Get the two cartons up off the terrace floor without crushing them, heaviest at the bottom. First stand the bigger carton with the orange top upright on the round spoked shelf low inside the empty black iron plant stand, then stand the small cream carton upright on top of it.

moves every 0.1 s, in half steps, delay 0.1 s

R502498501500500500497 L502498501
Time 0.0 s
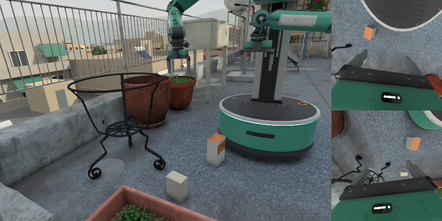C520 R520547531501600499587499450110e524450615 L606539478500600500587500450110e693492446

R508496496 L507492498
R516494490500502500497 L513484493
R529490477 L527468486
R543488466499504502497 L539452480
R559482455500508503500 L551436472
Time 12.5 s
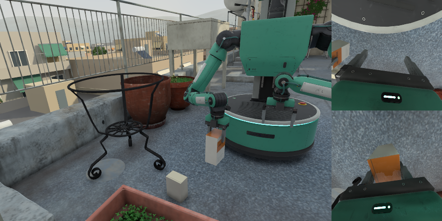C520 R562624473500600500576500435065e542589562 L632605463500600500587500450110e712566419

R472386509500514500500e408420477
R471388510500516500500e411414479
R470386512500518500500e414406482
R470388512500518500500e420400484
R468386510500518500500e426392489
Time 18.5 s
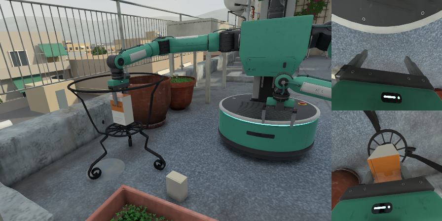C520 R437578502500600500442500419065e497507572 L632605463500600500587500450110e712566419

R502522501
R502512501
R502506501
R500504500
R500502500
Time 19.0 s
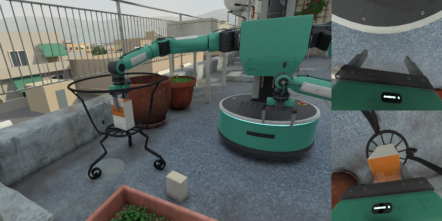C520 R438584501500600500442500419065e497509571 L632605463500600500587500450110e712566420

hold
hold
R502502501500500500531
hold
hold
hold
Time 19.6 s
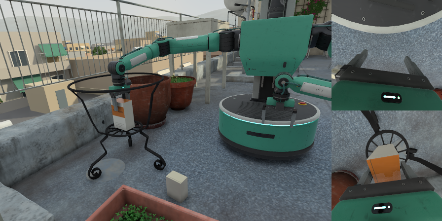C520 R437585502500600500442500419092e497509571 L632605463500600500587500450110e712566420

hold
hold
hold
R501498498e499490494
Re497478487
Re499470489
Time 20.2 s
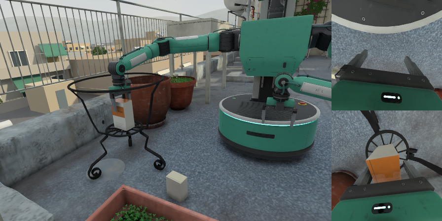C520 R437586501500600500442500419096e497508571 L632605463500600500587500450110e712567419

R502496501e499468486 Le500496500
Re501466486
R503496500e499468482
Re499474482
Re501472480
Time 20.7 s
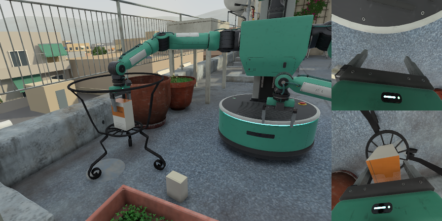C520 R438585501500600500442500419096e497500568 L632605463500600500587500450110e712566419

Re502466476
R501498498e503466471
Re502476476
R502498501
hold
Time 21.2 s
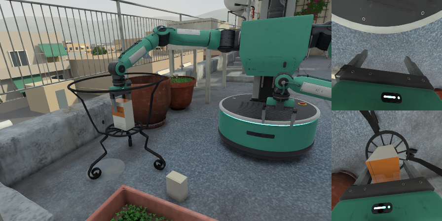C520 R437585501500600500442500419096e497492563 L632605463500600500587500450110e712566419

hold
hold
R502484501
R503468500e500502513
R508446496e501504527
R518428494e501504534
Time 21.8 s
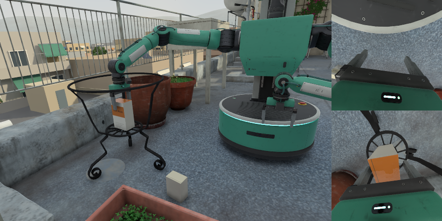C520 R438581501500600500442500419096e497492564 L632605463500600500587500450110e712566419

R530410486e503502538
R543402478e502506535
R553404473e503500525
R561408469502502501500
R569414463
